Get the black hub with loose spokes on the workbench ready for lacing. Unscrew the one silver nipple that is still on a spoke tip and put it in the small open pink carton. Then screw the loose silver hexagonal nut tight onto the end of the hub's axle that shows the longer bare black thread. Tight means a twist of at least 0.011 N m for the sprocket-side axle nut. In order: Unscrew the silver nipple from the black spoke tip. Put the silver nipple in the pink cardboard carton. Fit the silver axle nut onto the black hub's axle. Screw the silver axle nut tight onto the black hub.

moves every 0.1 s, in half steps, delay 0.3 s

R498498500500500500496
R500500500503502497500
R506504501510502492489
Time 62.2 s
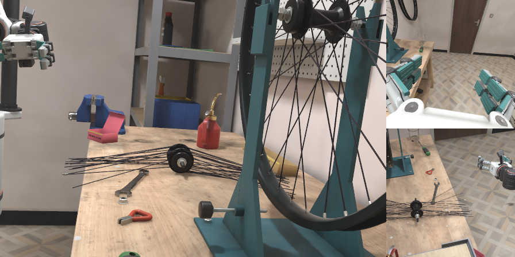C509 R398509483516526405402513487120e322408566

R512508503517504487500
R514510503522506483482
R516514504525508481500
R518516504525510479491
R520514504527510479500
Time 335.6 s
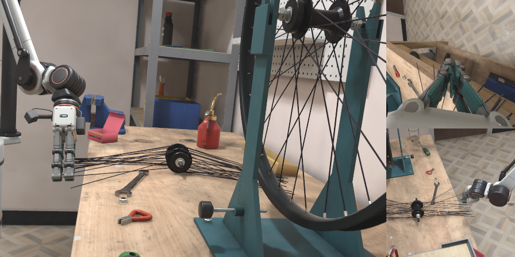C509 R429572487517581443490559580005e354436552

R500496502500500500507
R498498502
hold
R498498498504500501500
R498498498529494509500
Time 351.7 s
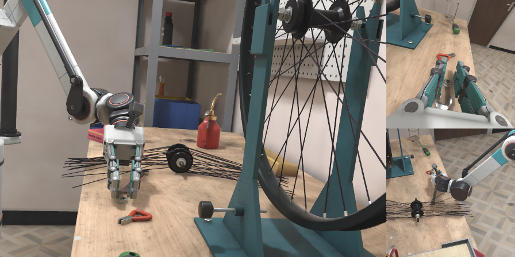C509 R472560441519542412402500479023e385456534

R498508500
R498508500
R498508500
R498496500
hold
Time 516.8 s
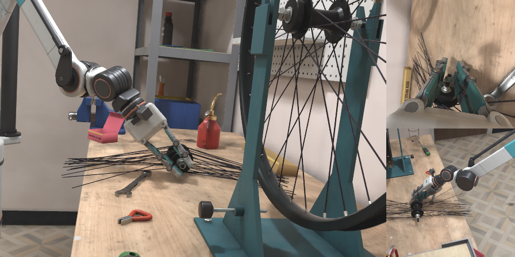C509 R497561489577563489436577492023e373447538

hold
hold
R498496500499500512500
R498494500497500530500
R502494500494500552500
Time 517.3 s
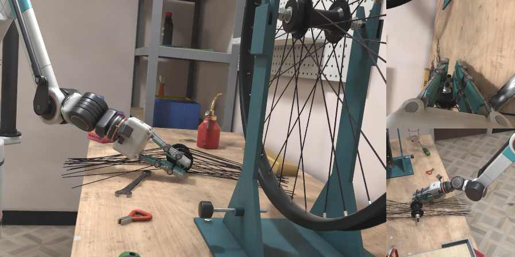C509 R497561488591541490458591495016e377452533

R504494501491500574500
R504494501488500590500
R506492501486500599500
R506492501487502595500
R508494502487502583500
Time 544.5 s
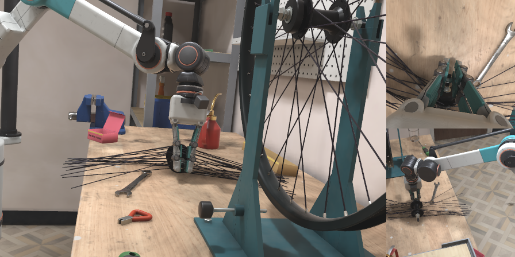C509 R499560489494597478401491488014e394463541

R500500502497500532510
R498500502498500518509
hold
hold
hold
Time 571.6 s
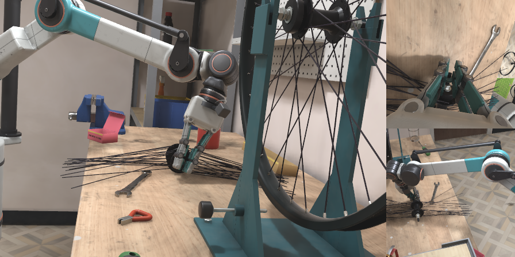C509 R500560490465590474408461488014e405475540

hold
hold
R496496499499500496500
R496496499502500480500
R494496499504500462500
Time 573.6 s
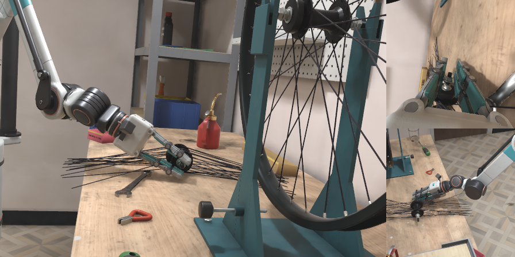C509 R497561489590544490456590494023e375450534

R498496500499500512500
R500494500497500530500
R502494502494500554500
R503492503491500574500
R504492501488500590500
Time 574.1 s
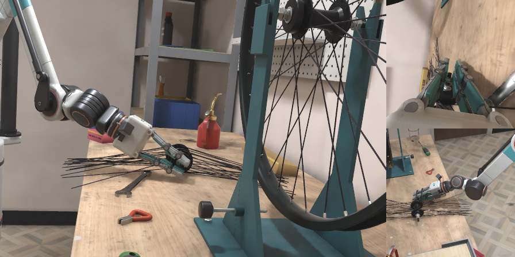C509 R496561489589544490455589494016e376450534

R506492501486500599500
R506492501487502595500
R506494501487502583500
R504496501490502574500
R504496501491502568500
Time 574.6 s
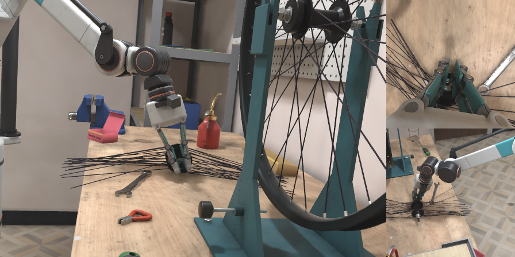C509 R498560489527595483404525487014e378449542

R504498501493500560500
R502500502494500552500
R500500502495502542500
R500500502496500528510
R498498502499500514509
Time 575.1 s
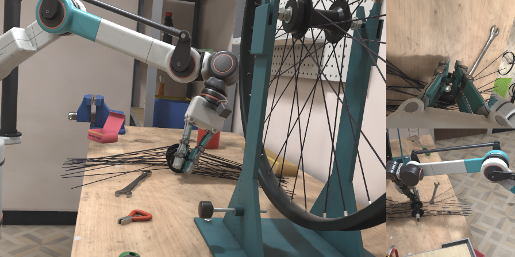C509 R500560489464590474409460488014e405476540

hold
R498498500
hold
hold
hold
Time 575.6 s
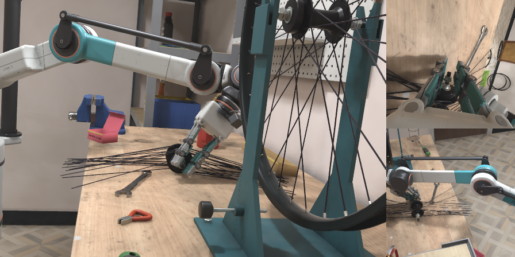C509 R500560490448581473418444490023e415494540

R496498499501500496500
R496496499502500480500
R494494499504500464500
R490492500504502454500
R492494498506502448500
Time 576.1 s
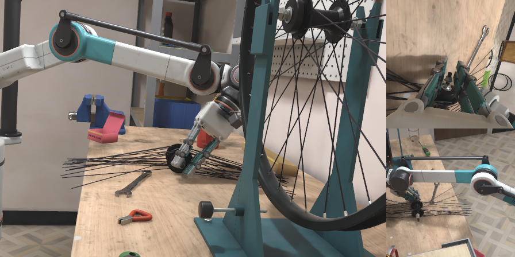C509 R500561490451583473416447489023e415494540

R494496499507500440500
R492494498509498432500
R490494500510498426500
R490498500512500410500
R490500498513500396500
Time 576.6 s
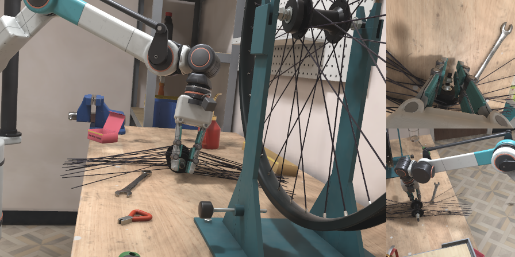C509 R499560489496597478401493488023e396464541

R488498497512500400500
R492500498512500410500
R495502497508500428500
R495500497505500450477
R496498499504500472500
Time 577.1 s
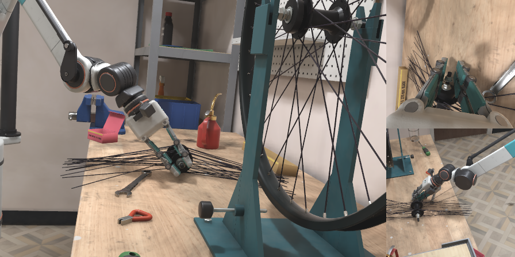C509 R497561490567573487426566491023e372446540

hold
hold
hold
hold
hold
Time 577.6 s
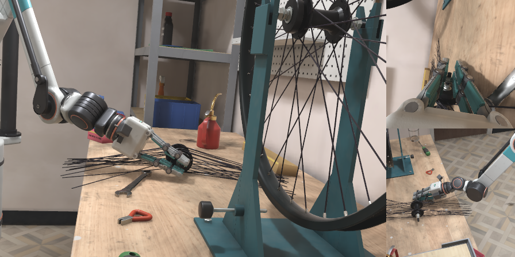C509 R496561489591541489458591495016e376451533

R500496500497498514500
R500494500495498532500
R502494502494500554500
R502492502491502576500
R503494503488502591500
R506494501488502600500
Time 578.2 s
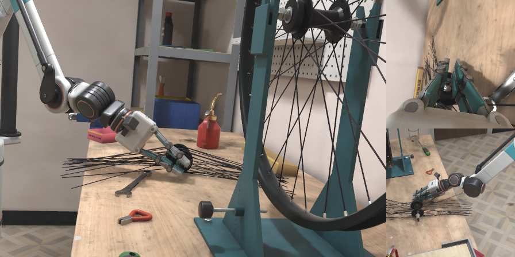C509 R497561489582556489443582492014e374448536

R508494502489502594500
R508496502490502582500
R506498501490502574500
R504498501491500566500
R502498502493500558500
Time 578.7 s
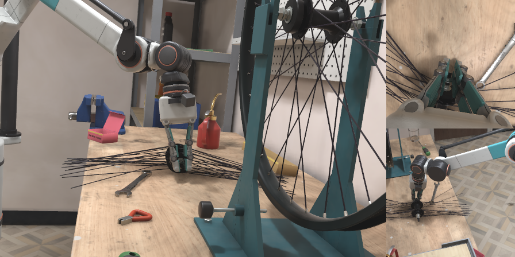C509 R498560489510598480401507488014e384453542

R502500502492502552500
R502500502495500540500
R500500502498500526510
R498500500499502512509
hold
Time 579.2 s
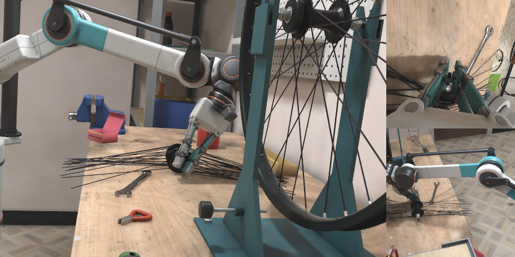C509 R500560490456585473413452490014e410484540

R496498499500500500500
R496498499501498494500
R496498499503498476500
R494496499505500460500
R492492500506500454500
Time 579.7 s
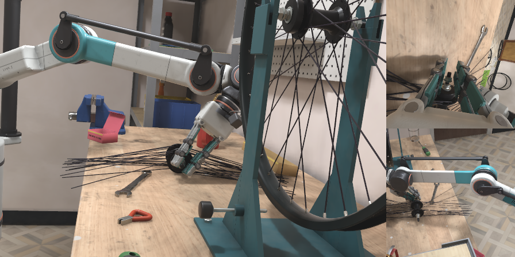C509 R500560490449581473417445491023e416495540

R494494501508500448500
R494496501508500438500
R490494498509500432500
R490494498511500423500
R492500498513500405500
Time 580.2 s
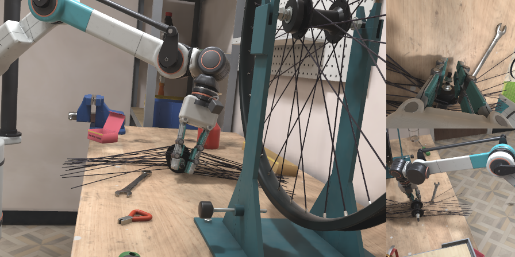C509 R499560490480595476404476488023e400469541

R490500498513500396500
R488498497512500402500
R492500498510500412500
R495500497507500434500
R495500497506500456477
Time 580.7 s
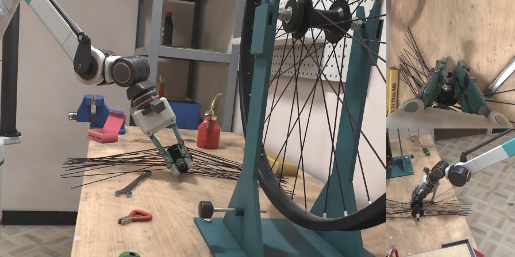C509 R497561490563577487422562491023e373446541

R496500499503500476500
hold
hold
hold
hold
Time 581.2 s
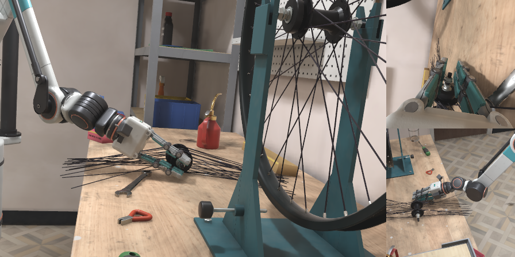C509 R496561489591541489458591495018e376451533

R498496502500500502500
R500496500498500516500
R500494500496498536500
R502492502493498560500
R503492503491500578500
R506492501487502593500
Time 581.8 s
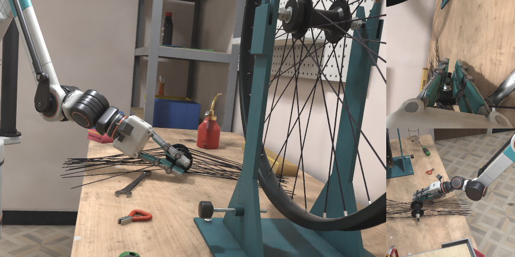C509 R497561489588546489453588494016e375450535

R506492501488502600500
R506494501488502591500
R506494501488502579500
R504496501490502572500
R504498501492502564500
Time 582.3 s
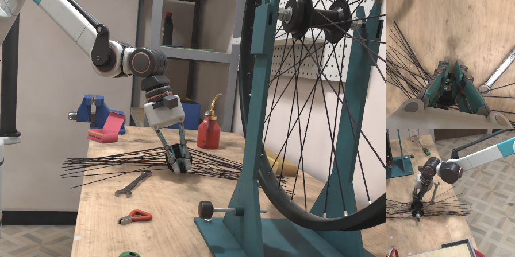C509 R498560489530594483405529488014e379450542

R504500501493500558500
R502500500495500550500
R502500502497502538500
R500500502499502524510
R498500502500500510509
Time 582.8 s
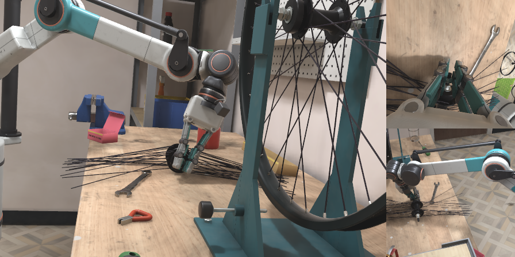C509 R500560489466590474408462489014e407478540

hold
hold
hold
hold
hold
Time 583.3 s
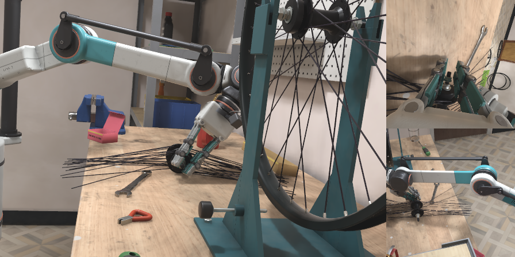C509 R500560490448581473418444490022e416495540

hold
R496496499502500480500
R494496499505500460500
R490492500506500454500
R494492499507500450500
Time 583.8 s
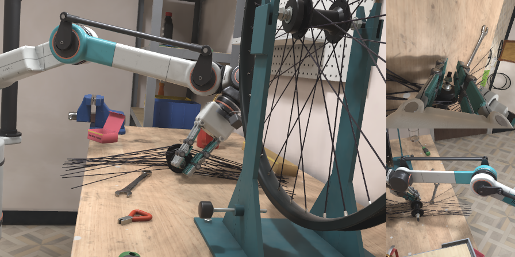C509 R500561490450582473417446490023e416495540

R494496499507500440500
R490496498507500432500
R490494498509500424500
R492498498512498409500
R490500498513498396500
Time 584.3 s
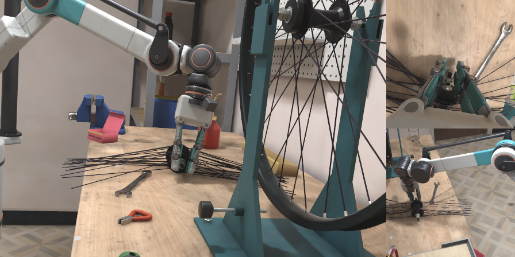C509 R499560489495597478401492488023e396464541

R488498499512500400500
R490498498512500410500
R493500496510500428500
R495500497507500450477
R496500499504500472500
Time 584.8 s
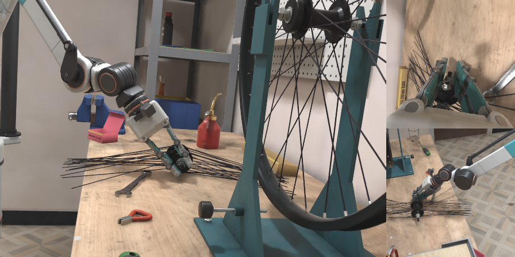C509 R497561490573568488431572491023e372446540

hold
hold
hold
hold
hold
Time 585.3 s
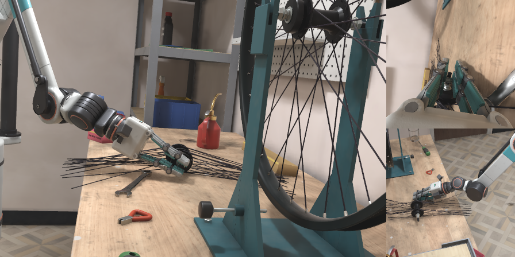C509 R496561489591541490458591495016e376451533

R500496502497500514500
R500494500495500532500
R502494502494500554500
R503492503491500576500
R505492503488500591500
R506494501488502600500
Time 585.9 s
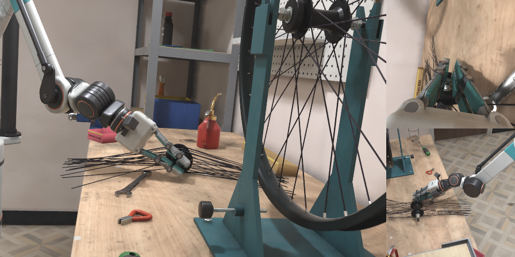C509 R497561489585552489447585493014e374448536

R506494501487502595500
R506496501488502581500
R504496501490502574500
R502498500491502566500
R502498500493500560500
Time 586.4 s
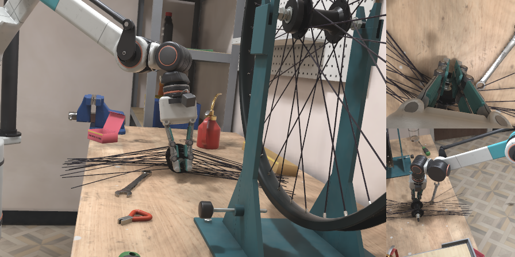C509 R499560490510598480401507487014e384453542

R502498500494500552500
R502498500495502540500
R498500502496502526510
R496498501499500514509
R498498502499500504500
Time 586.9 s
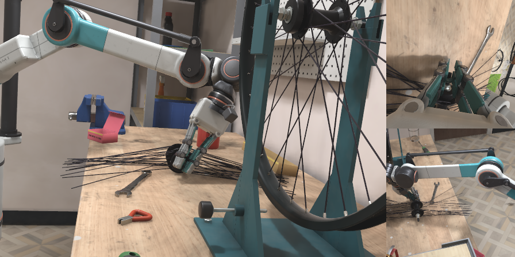C509 R500560490456586474413452489014e410484540

R498498500
R496498499501500494500
R497496497503500476500
R494494499505500460500
R492492500506500454500
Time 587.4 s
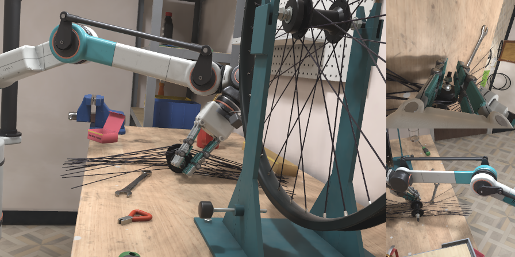C509 R500560490448581472418444490023e416495540

R492494498508500448500
R494496499508500438500
R492496498508500430500
R490496500509500422500
R490498498513500407500
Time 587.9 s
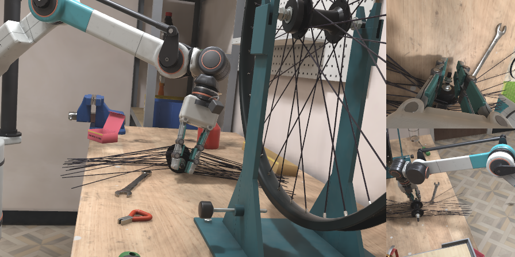C509 R499560490479595477404476488023e400469541

R490498498515498397500
R488498497512500402500
R490500498510500412500
R494502499509500432500
R495500497506500454477
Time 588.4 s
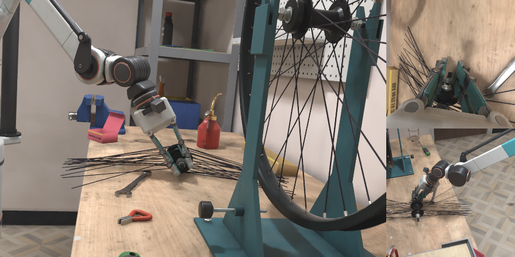C509 R498561490555582486417554490023e373446541

R496500499503500476500
hold
R498496500
R498496500500500502500
R498496500498500518500
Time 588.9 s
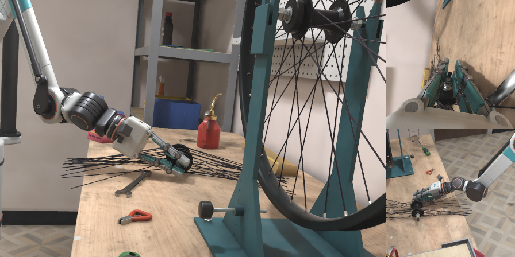C509 R496561489591541490458591495016e377451533

R500494500496500538500
R502492500493500560500
R504492501491500578500
R506492501488500591500
R506492501486502599500
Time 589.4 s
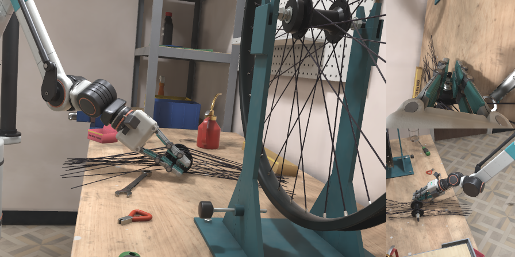C509 R497561489580559489440580493016e373448536

R506494501488502591500
R506496501490502580500
R506496501492502572500
R503498503492500564500
R503500503493500558500
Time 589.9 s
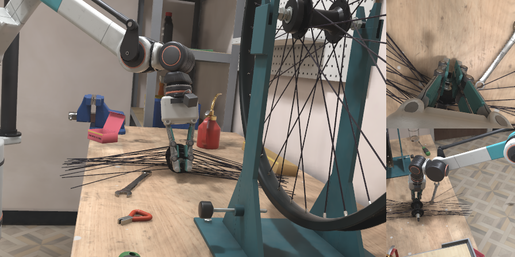C509 R498560489514597481402512488014e385454542

R502500502495500550500
R502500502496500538500
R500500502497500524510
R498500502500500510509
hold
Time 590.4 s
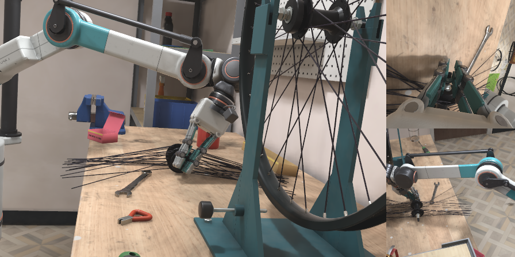C509 R500560490455585473414451490014e411485540

hold
hold
hold
hold
hold
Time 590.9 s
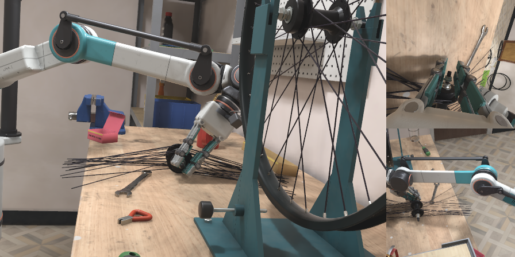C509 R500560490448581473418444490023e416495540

hold
R497496497502500480500
R494496499504502462500
R490492500506502454500
R492494498506500448500
R492496498507500440500
R492494498509500432500
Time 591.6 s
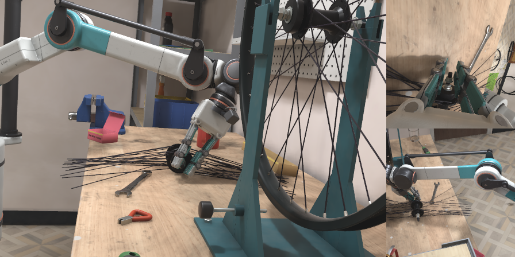C509 R500560490460588474411456490023e410483540

R490494498509500426500
R490498498512500410500
R490500500513498396500
R488498497512500400500
R492498498510500410500
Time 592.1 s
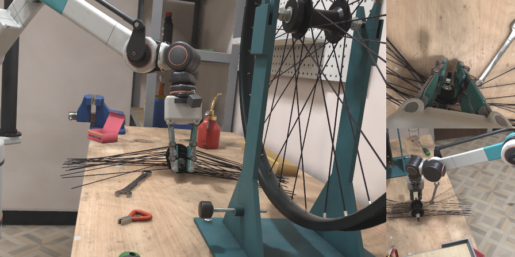C509 R498560489516597481402514489023e385454542

R495500497508500428500
R495500497507500450477
R496500499504500472500
hold
R498498502500500498500
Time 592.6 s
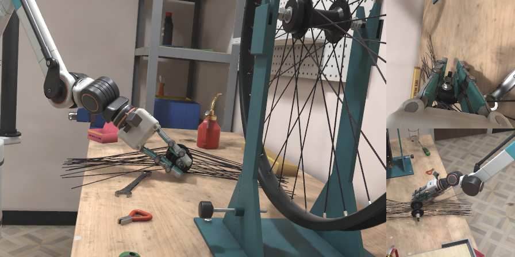C509 R497561489584552489447584494023e374448536

hold
R498496500499500514500
R498494500497498532500
R502492502494500554500
R503492503491500576500
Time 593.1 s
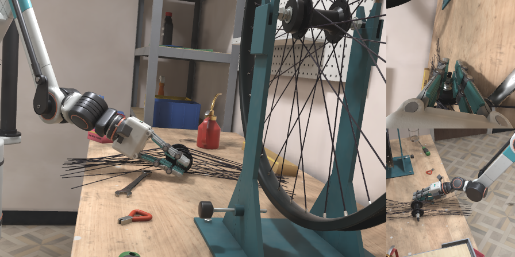C509 R496561489590541489458591495016e377451533

R504492501488500591500
R506492501488502600500
R506492501487502593500
R508494502488500581500
R506496501491502574500
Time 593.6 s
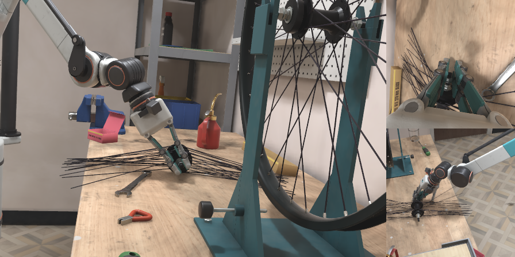C509 R497561489559579487420559490014e374447541

R504498501493502566500
R504498501493500560500
R502498502492500552500
R502500502495500540500
R500500502498500526510
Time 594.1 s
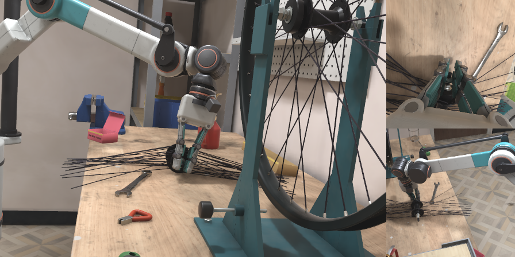C509 R499560490477595477404474489014e401470540

R498500500499500512509
hold
hold
R498498500501500494500
R496498499503500476500
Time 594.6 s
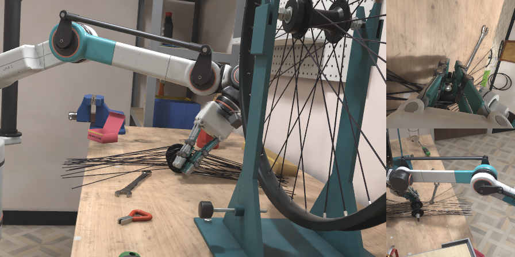C509 R500560490448581473417444490018e415494540

R494494499505500458500
R490492500507500450500
R492494500506500444500
R494496499508500436500
R492494498510500430500
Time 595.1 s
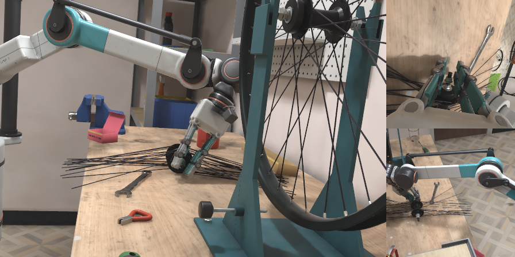C509 R500560490462589474409459489023e408481540

R490496498510500418500
R490500500512500402500
R490498500513500396500
R490498498511500404500
R493500496511500416500
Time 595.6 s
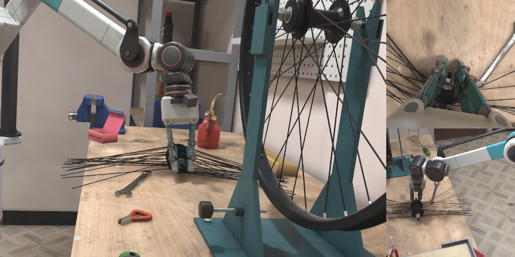C509 R498560490523596482403521489023e382452542

R495500497508500436500
R495500497505500458477
R496500499502500480500
hold
hold
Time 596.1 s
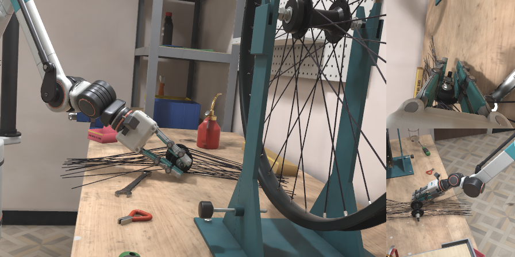C509 R497561489586549489450587494023e375449535

hold
hold
R498496500499500504500
R498496500498500520500
R500494500495500542500
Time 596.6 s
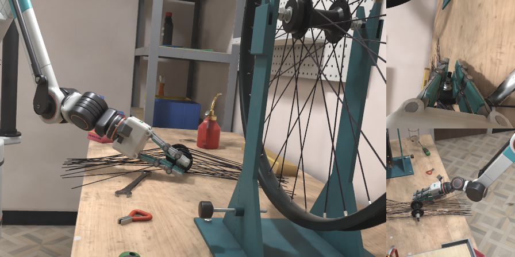C509 R496561489590541490458591495016e377451533

R502492502492500564500
R503492503490500582500
R506494501489500596500
R506494501488502598500
R508494502488502588500
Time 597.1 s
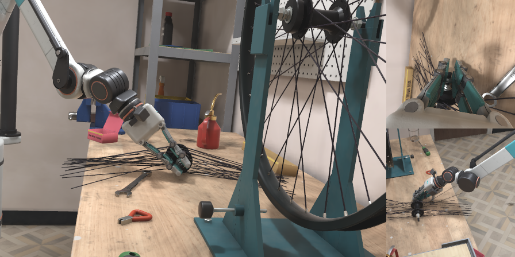C509 R497561489568573487426567491014e372446539

R506496501491502578500
R503496503492502572500
R503498503492500564500
R503500503494500556500
R502500502496502546500
